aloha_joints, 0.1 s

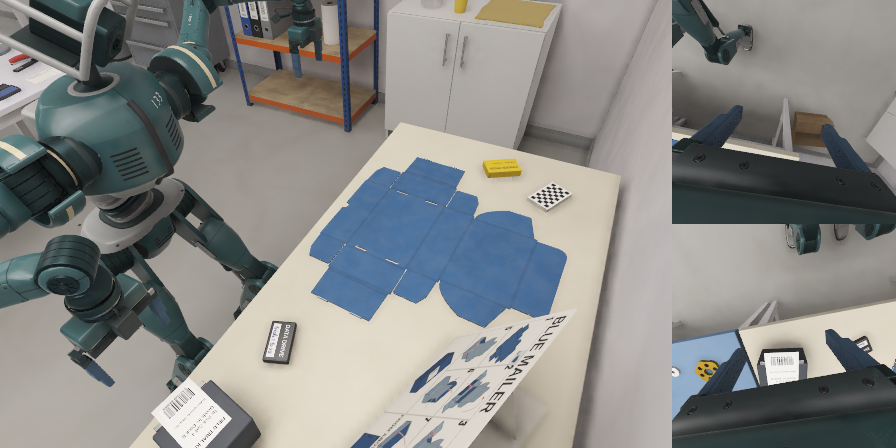R joints 111 73 -99 113 -80 98 -139, 392 -342 161, 0 0 -100, 0 100 0, 110. L joints 58 130 -54 110 112 -92 -13, 186 563 208, 0 0 -100, 0 100 0, 110. Torso joints 362. Base. Camera 872 -468 762, -37 60 -71, 88 47 -6
[1.007, 2.266, -0.940, 1.919, 1.959, -1.611, -0.226, 1.00, 1.938, 1.272, -1.727, 1.975, -1.394, 1.709, -2.434, 1.00, 0.362, 0.000, 0.000, 0.000]

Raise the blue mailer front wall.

[1.007, 2.266, -0.942, 1.918, 1.959, -1.610, -0.228, 1.00, 1.939, 1.271, -1.726, 1.976, -1.393, 1.709, -2.433, 1.00, 0.362, 0.011, 0.035, -0.007]
